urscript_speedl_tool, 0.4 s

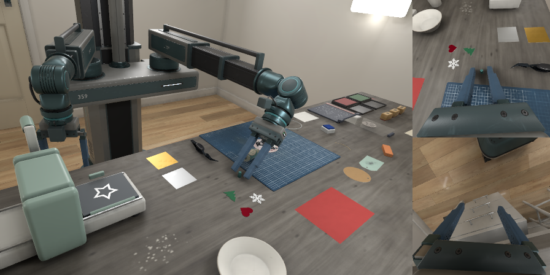R -334 446 591, 0 100 0, 98 0 19, 80. L 122 375 533, -50 70 -50, -71 0 70, 28. Camera 1154, 4 48 88, 100 -9 0

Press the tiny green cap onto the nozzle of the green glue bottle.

speedl(in_tool([0.000, 0.000, 0.000, 0.00, 0.00, 0.00]), a=5) # right
rq_move(0) # right
speedl(in_tool([0.000, 0.000, 0.000, 0.00, 0.00, 0.00]), a=5) # left
rq_move(188) # left
